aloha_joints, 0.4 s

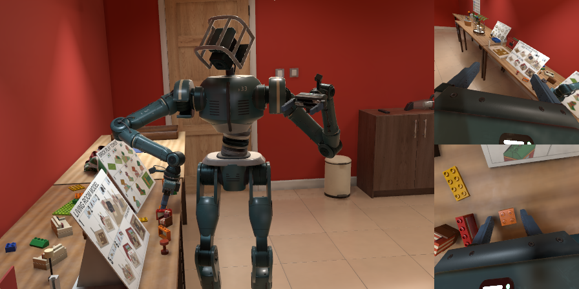R joints 60 53 -98 117 -131 87 151, 341 -270 26, 5 -30 -95, -98 -20 1, 57. L joints 10 42 32 136 -98 75 -4, 417 281 433, 80 -56 -22, -57 -82 3, 110. Torso joints 463. Base. Camera 2034 174 672, -97 -12 -22, -11 99 -4
[0.181, 0.725, 0.563, 2.372, -1.705, 1.304, -0.063, 1.00, 1.039, 0.929, -1.715, 2.044, -2.293, 1.512, 2.640, 0.52, 0.463, 0.000, 0.000, 0.000]

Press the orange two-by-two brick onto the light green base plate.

[0.181, 0.725, 0.563, 2.373, -1.705, 1.304, -0.063, 1.00, 1.029, 0.931, -1.719, 2.035, -2.305, 1.497, 2.637, 0.52, 0.463, 0.000, 0.000, 0.000]
